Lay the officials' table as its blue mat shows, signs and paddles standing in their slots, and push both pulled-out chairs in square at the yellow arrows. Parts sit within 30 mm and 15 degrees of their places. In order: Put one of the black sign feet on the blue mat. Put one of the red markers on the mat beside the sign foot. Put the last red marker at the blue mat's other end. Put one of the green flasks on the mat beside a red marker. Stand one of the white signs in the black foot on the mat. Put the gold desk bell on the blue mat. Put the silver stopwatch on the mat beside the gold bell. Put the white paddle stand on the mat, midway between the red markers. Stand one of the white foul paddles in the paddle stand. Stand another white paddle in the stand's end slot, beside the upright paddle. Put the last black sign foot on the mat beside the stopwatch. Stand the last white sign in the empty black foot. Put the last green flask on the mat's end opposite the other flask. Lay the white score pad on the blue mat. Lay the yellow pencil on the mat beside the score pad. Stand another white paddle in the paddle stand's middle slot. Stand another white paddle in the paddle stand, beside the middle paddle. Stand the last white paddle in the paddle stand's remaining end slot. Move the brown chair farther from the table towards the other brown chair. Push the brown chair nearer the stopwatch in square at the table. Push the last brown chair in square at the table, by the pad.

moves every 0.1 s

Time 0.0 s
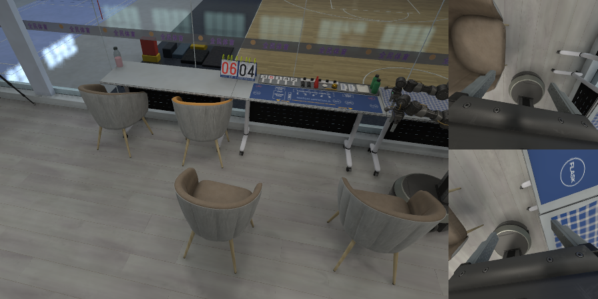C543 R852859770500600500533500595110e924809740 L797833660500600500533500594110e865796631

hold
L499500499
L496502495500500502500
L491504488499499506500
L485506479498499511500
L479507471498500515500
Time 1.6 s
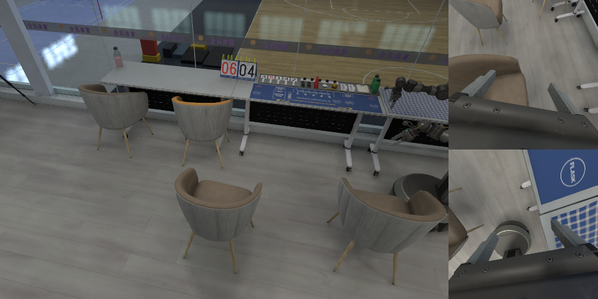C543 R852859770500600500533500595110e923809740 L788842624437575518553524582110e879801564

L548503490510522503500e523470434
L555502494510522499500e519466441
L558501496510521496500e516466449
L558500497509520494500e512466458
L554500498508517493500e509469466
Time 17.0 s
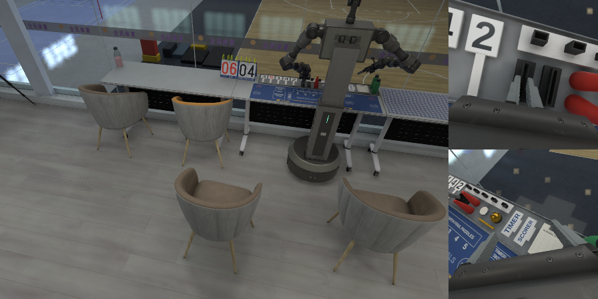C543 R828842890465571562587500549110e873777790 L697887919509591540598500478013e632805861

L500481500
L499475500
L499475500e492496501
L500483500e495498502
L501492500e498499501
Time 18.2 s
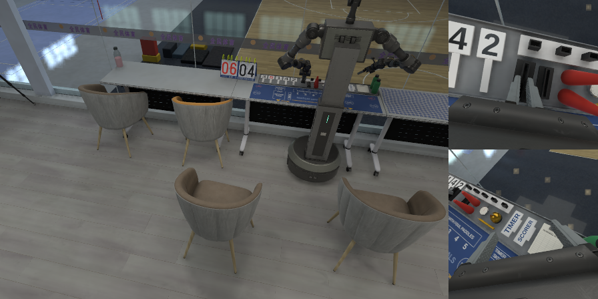C543 R828842890465571562587500549110e873777790 L696876919510591539596501472013e627802861

L486500499500518503500
L483500498499520503500
L482500497499521503500
L480500497499521503500
L479500496499521503500
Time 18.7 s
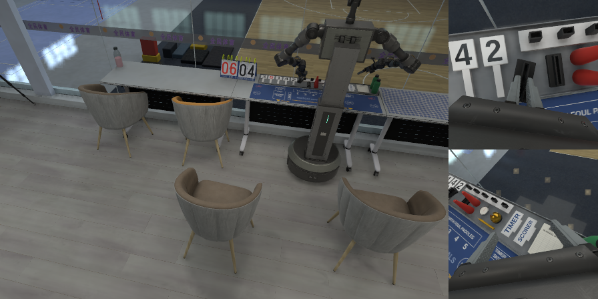C543 R828842890465571562587500549110e873777790 L688876918518592534582505443013e618796864

L477500495499521503500
L476500493499521502500
L475500492499521502500
L475500492499521502500
L473500492498521502500
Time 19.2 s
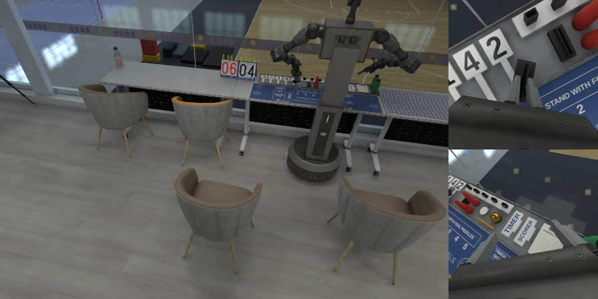C543 R828842890465571562587500549110e873777790 L676877915525594525556507417013e608787866

L472500491498521501500
L469500490498520500500
L468500489498521500500
L466499488498521499500
L464500487498521499500
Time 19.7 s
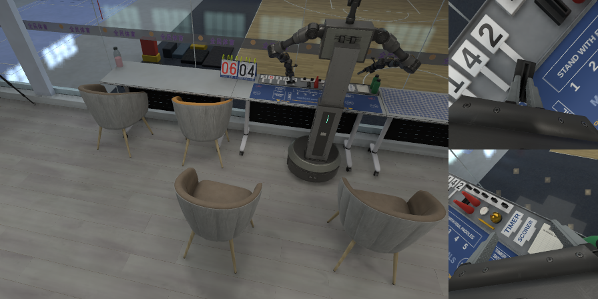C543 R828842890465571562587500549110e873777790 L662877910531594512524505403013e600777867

L462501486497521498500
L461502486497520497500
L459504485498520496500
L458508484498519496500
L463515486498517496500
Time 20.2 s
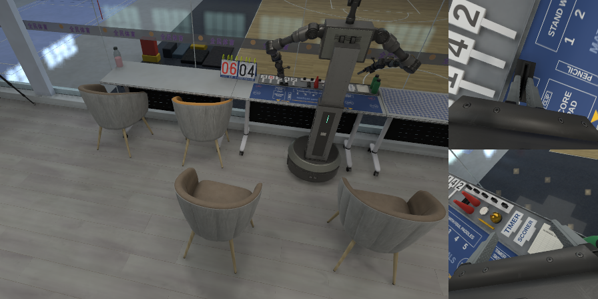C543 R828842890465571562587500549110e873777790 L642878903537593497490501401013e595770867

L472521489499512497500
L486522494500507498500
L495517497500503500524
L500510500
L500505500
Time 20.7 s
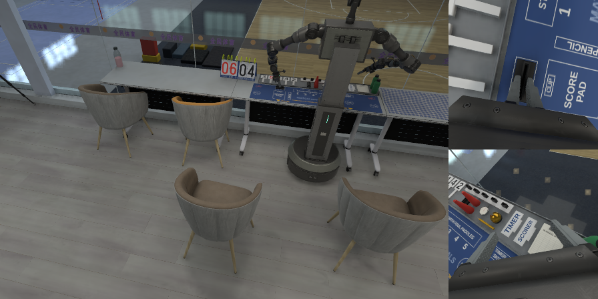C543 R828842890465571562587500549110e873777790 L635886900540591491478500403013e598774869

hold
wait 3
L500500500
hold
hold
L501487500
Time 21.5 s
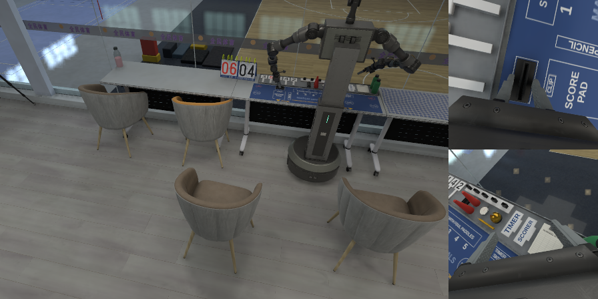C543 R828842890465571562587500549110e873777790 L635887900539592491478500402037e599774869

L506475500500498499521
L524472501500494499500
L544480501500490499500e496496498
L559486501500488500500
L562488503500487500500
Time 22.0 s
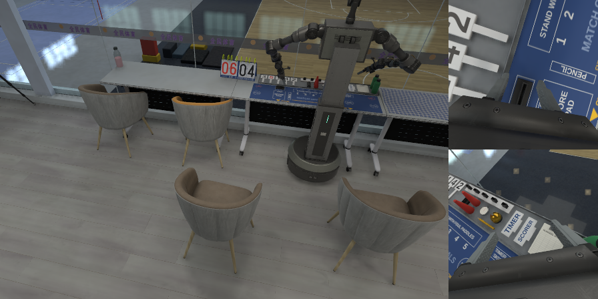C543 R828842890465571562587500549110e873777790 L649877901540591496489500401058e595770867

L562490502500486499500
L562490502500486499500
L561491501500486499500
L561490502500487499500
L561490502500487499500
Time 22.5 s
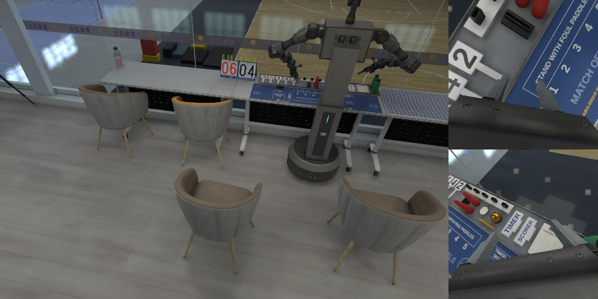C543 R828842890465571562587500549110e873777790 L676873901541591504510500401058e603781868

L562490503500486499500
L561491502500486499500
L561491502500486500500
L561490501500487500500e543527511
L560490502500487500500e546525511
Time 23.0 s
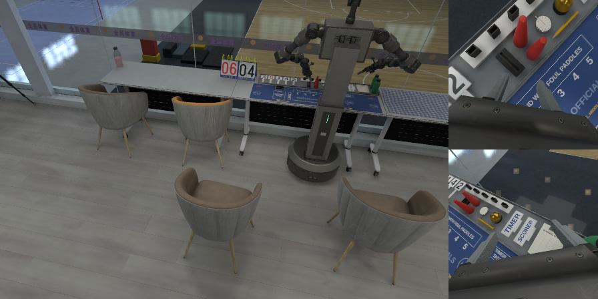C543 R828842890465571562587500549110e873777790 L709868902540591515535500406058e621795872

L550492501500489500500e540520507
L538494501500492500500
L521497501500495500500
L509498500
L501500500
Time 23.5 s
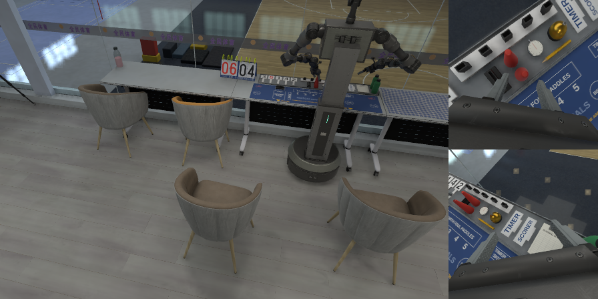C543 R828842890465571562587500549110e873777790 L725865903537591519546500411058e635801874

hold
hold
hold
L503508501
L505518502
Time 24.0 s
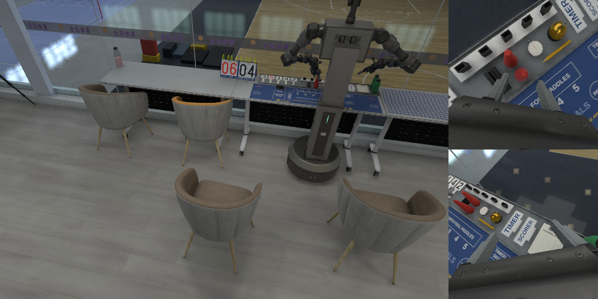C543 R828842890465571562587500549110e873777790 L725866903538591520546500411058e636801874

L506529503
L505533503501500500500
L504529502
L502520500501500500462
L500511501
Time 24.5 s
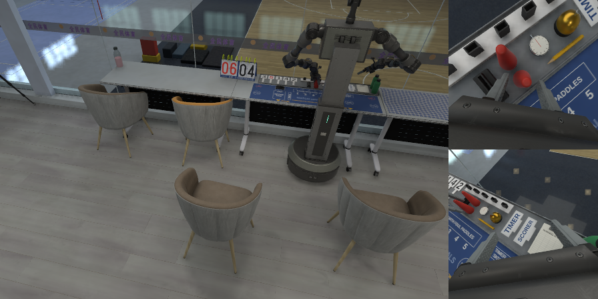C543 R828842890465571562587500549110e873777790 L728880904537591520546500411058e640804871

L500506500
L500502500
hold
hold
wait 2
L500498500
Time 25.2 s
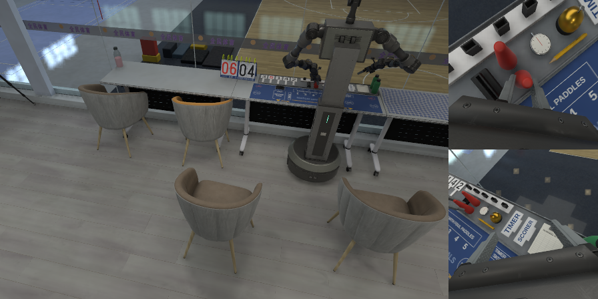C543 R828842890465571562587500549110e873777790 L728881904537590520546501411031e640805870

L500490500
L499480500
L499475500
L499476500
L500484501
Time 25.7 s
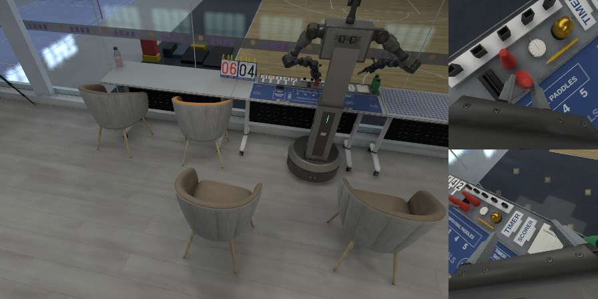C543 R828842890465571562587500549110e873777790 L728873904537590520546501411031e638803872

L501492501
hold
hold
hold
L485500500498499502500e493495505
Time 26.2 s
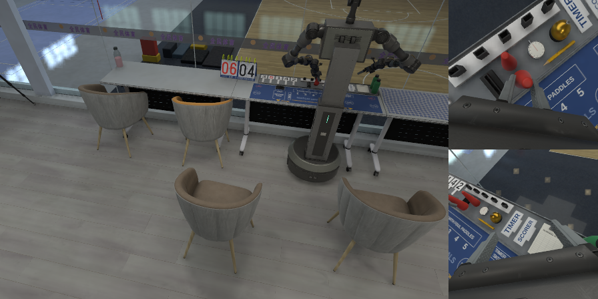C543 R828842890465571562587500549110e873777790 L728871904537591520546501411031e638803872

L470500500496498505500
L452500501495497508500
L442501501494495510500
L435501502495495509500
L435501502496495506500
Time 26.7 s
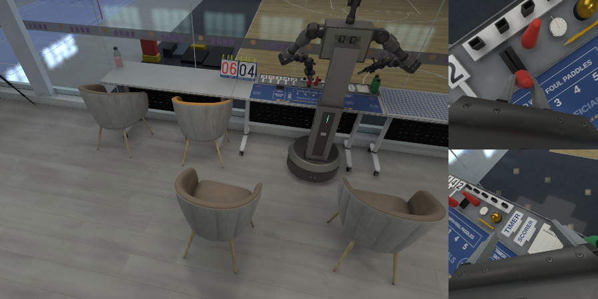C543 R828842890465571562587500549110e873777790 L706871905525596515552500414031e628797874

L435501502497495504500
L436501503498494503500
L436500502498494503500
L436500503499495502500
L437500503499495502500
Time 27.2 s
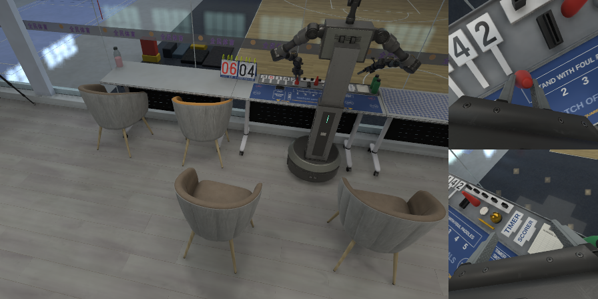C543 R828842890465571562587500549110e873777790 L675871906519597513559500419031e608785868

L437500503499495502500e466467489
L437500503499495501500
L437500503500495500500
L438500503501494499500
L438499503501494499500
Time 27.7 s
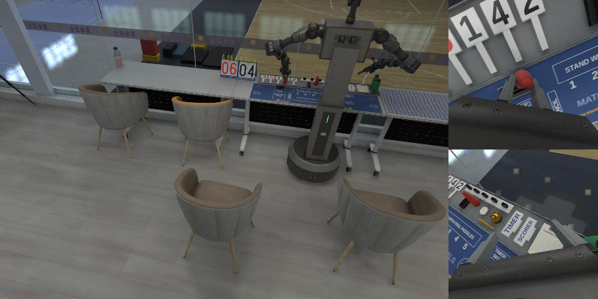C543 R828842890465571562587500549110e873777790 L644871908517598514566500425031e593770862

L437499503502495499500
L438499504502495499500
L438500503502495498500
L438500504502494498500
L437500503503494498500
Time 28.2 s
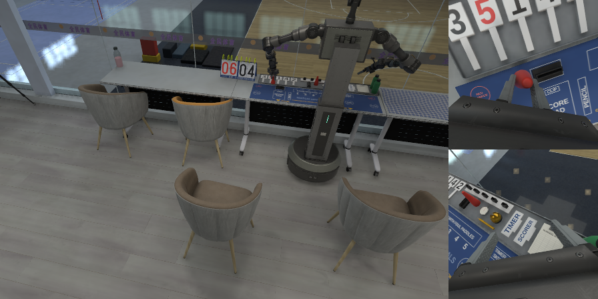C543 R828842890465571562587500549110e873777790 L614871910518597518573499431031e585758858

L438501503504495497500
L439504504506495495500
L441507505508495494500
L451515504508495494500
L464521503507497495500
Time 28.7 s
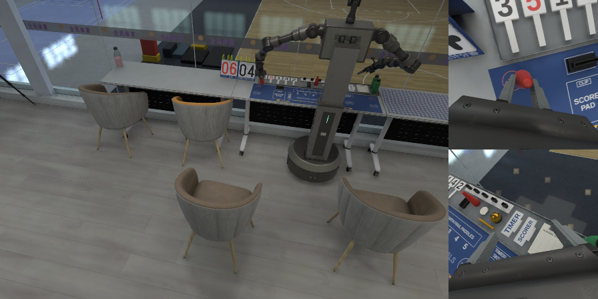C543 R828842890465571562587500549110e873777790 L587873911524593528578499437031e585759855

L481522502504498497500
L493518501502499499525
L500511501
L501506500500500501500
hold
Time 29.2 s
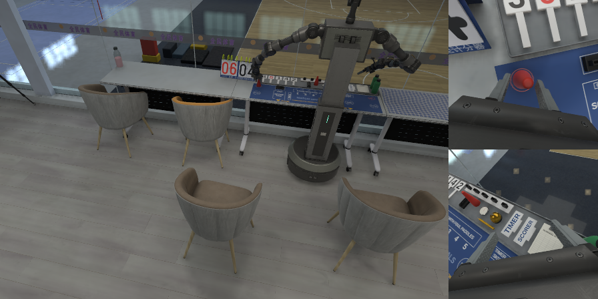C543 R828842890465571562587500549110e873777790 L580881912527590534579499439052e591769857

hold
hold
hold
hold
R488504502497499498500 L500487500
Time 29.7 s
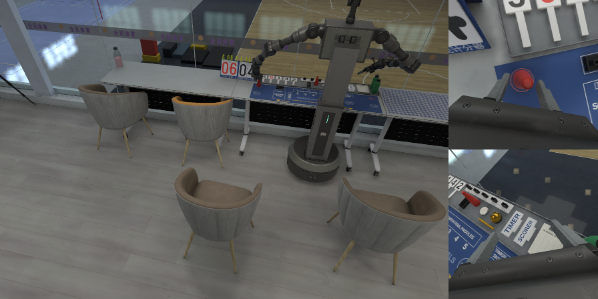C543 R828842890466571561587500549110e873777790 L580882912526590534579500439056e591769857

R474508505493499496460 L501472500
R458513509488499494460 L504456500
R449516511486498492460 L511449501501501499500
R443516514488497492462 L522446504502502498500e479437499
R443515514491497494500 L534450505502503497500
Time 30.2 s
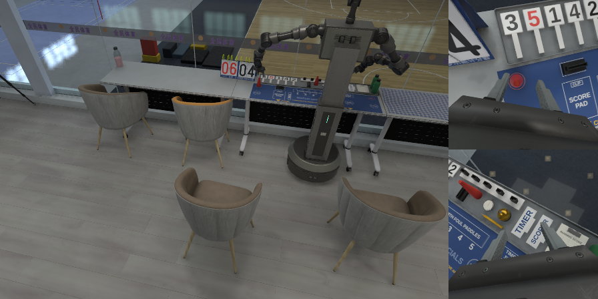C543 R805849895472584547585500552064e864790808 L586860913527590535578500438056e581748853

R442515514493497496500 L543454505503504497500
R442515514495497497500 L548459505504504496500
R442515514496497498500 L552468506504505496500
R440515514497498498500 L556477506504505495500
R440514515499498499500 L559487507504506495500
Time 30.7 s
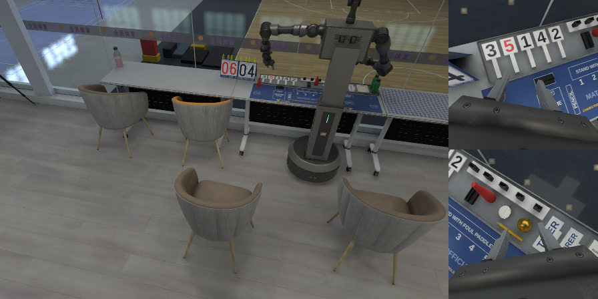C543 R780856902474588539583500556058e842803828 L608844916534586537574500433056e579729859

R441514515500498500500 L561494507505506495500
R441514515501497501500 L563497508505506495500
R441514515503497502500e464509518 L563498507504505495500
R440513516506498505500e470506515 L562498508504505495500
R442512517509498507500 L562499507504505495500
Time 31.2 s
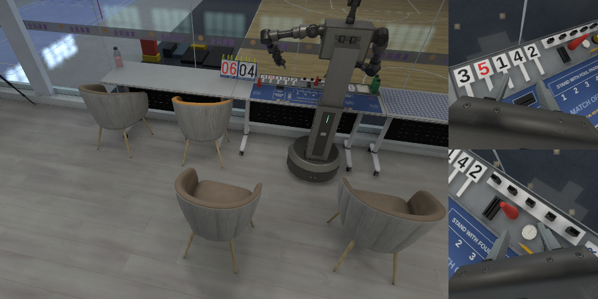C543 R747863910469585542581501559058e823808838 L641842919545580540567499426056e580742856

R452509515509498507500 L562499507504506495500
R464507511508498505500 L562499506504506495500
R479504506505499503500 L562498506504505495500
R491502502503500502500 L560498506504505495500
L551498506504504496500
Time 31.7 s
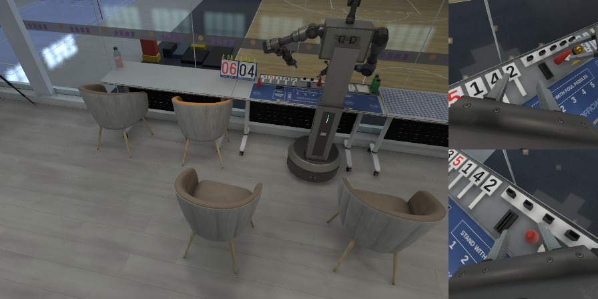C543 R734866914463579549579500561058e814809841 L670842923555573541560500420056e588764856

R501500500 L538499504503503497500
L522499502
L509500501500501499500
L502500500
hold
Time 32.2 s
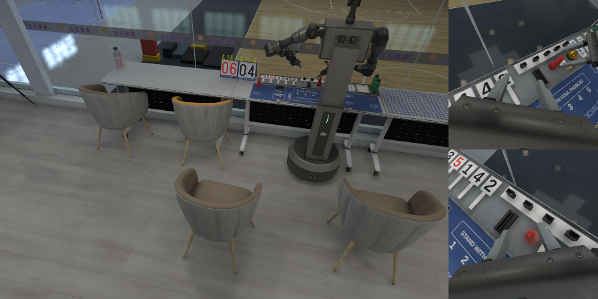C543 R734866914463579549579500561058e814809840 L678842923557571541558500419056e592771858

hold
R506507500
R511515500
R512527499
R508532499
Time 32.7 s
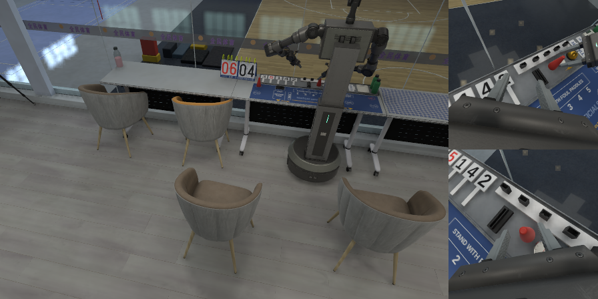C543 R737873914463579549579500561058e815809840 L679842923558571541558499419056e592771858

R504529499
R501520500500500500462
R500511500
R500506500
hold
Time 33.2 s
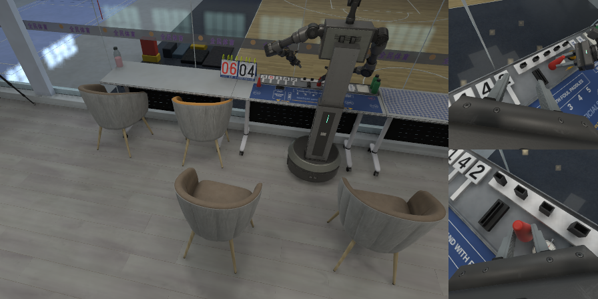C543 R738880914462579549579500561031e813810839 L678842923558571541558499419056e592771858

hold
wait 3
R500499500
R501490500
R500480500e509497502
R500474500
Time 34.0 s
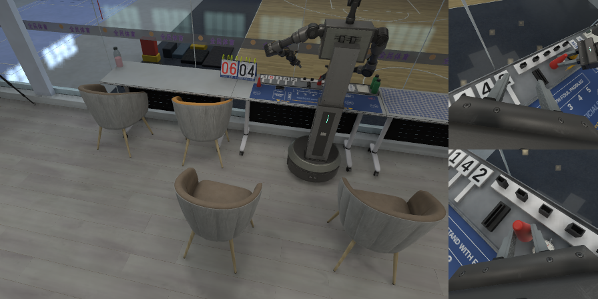C543 R738877914463579549579500561031e814810839 L678842923558571541558499419056e592771858

R500476500
R500484500
R500492501
hold
hold
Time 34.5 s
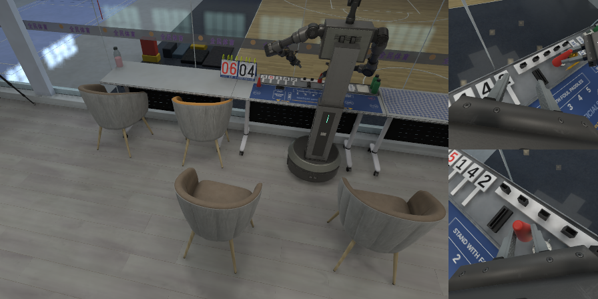C543 R738870914463579549579500561031e817809840 L678842923558571541558499419056e592771858

hold
R509492495
R519483489
R531474483
R539472479
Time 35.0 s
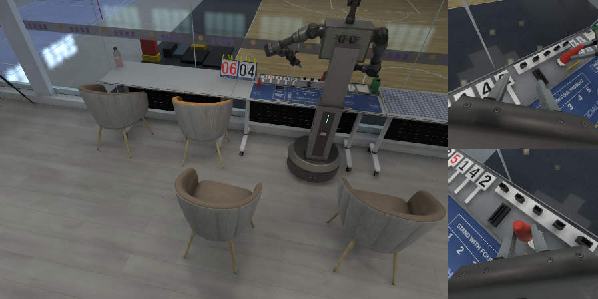C543 R744865911463579549579500561031e824808836 L678842923558571541558499419056e592771858

R547477475e547490477
R550485473e549486474
R552492472e549483471
R552497471
R554500472
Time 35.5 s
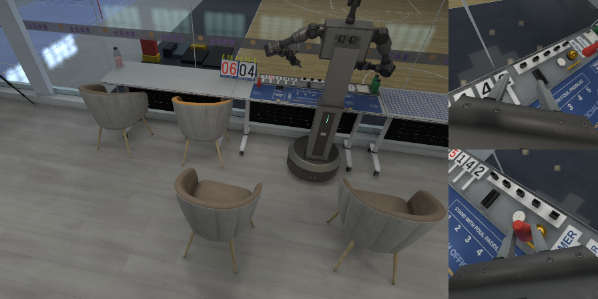C543 R768857898463579549579500561031e847802822 L678842923558571541558499419056e592771858

R553501472
R553500472
R553500471
R553500471
R553500472
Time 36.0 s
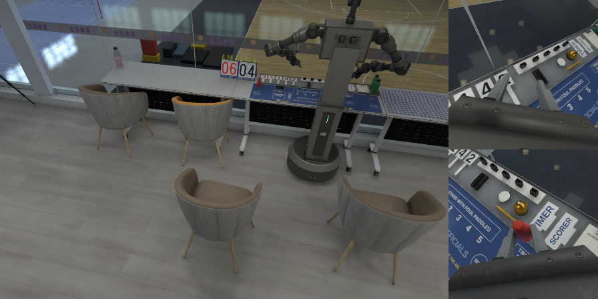C543 R797858882463579549579500561031e866788806 L679842923558571541558499419056e592771858

R552500472
R553500472e529460475
R553500472e526459477
R553500472e523459479
R552501471e519461481
